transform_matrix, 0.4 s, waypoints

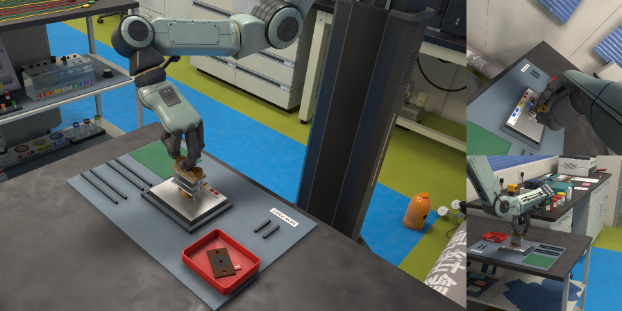R 579 -17 115, -2 0 -100, -4 100 0, 15, tips 19 39 148, 31 70 149, 8 75 149, -14 52 67. Base. Camera 1066 585 641, -61 -57 -56, -71 70 8
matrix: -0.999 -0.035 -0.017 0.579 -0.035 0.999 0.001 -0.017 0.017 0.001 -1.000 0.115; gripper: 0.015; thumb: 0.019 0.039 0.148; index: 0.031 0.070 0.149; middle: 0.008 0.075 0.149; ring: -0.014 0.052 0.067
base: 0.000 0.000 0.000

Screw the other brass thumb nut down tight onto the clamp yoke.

matrix: -0.780 0.626 -0.006 0.580 0.625 0.780 0.014 -0.016 0.013 0.007 -1.000 0.114; gripper: 0.000; thumb: 0.021 0.049 0.146; index: 0.030 0.066 0.148; middle: 0.008 0.069 0.147
